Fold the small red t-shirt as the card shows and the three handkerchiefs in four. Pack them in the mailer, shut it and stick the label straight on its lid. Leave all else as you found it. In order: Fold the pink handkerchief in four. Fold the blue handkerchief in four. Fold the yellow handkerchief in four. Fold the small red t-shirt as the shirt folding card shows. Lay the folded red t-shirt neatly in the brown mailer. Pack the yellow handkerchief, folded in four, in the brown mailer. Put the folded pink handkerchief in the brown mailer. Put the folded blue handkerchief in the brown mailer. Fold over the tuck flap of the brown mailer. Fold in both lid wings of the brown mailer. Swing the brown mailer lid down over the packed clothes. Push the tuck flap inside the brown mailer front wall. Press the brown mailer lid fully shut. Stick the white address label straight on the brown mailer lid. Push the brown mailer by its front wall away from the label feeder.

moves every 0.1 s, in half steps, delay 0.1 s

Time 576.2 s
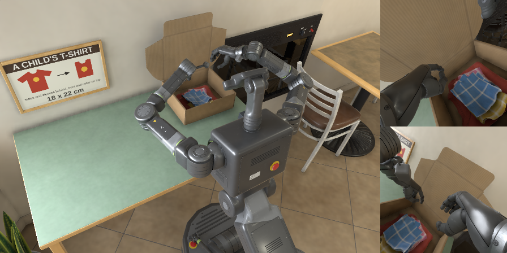C545 R540720588457588518430455555034t515523624i521571625m504572625r488572621l472574610e645729559 L503751578511599506535502406000t533422594i529390621m505460564r490463558l478463555e465727487

R473424508511514504500t500497501i500503501m500503500r500503500l500503500 L485508519476490497500
R465422509511514504500t500497501 L485510519477492498500
R460422509511512504500t500497500i500502500m500503500r500502500l500503500 L485510519479492497500
R460424509510512502500t501498500i500502500r500502500e440456513 L489512518478490496500
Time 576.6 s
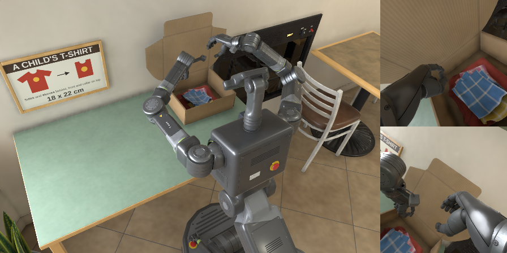C545 R533704591457585529437449558041t514519625i521575626m504575625r487575621l472577610e633722563 L500754582514599490541485410000t533422594i529390621m505460564r490463558l478463555e473724494

R461428510510514502500i500501500m500501500r500501500e441454509 L491514514478490496500
R462432512511514504500t500498500i500503500m500502500r500503500l500502500e446458505 L492514512479492497500e555476527
R462442512511512504500t500498500i500502500r500502500 L491516508483492499500e549476523
R465448512508508503500t500498500i500502500m500502500r500502500l500502500 L492514507492494499500e532486512
